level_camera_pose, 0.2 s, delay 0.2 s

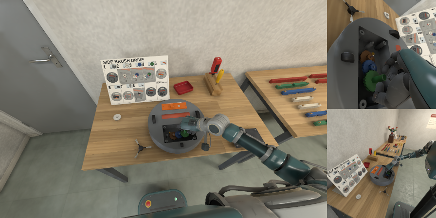R 118 638 316, 0 98 19, -92 -8 38, 11, tips 17 29 106, 18 66 108, 7 43 74, -10 40 66, -21 39 60. Base. Camera 1492, 0 81 59, 100 0 0
R530660329500598519408492538011t500500500i500500500m500500500r500500500l500500500 B500500500

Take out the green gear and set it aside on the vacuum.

R530660329500598519408492538004t500505500i500495500
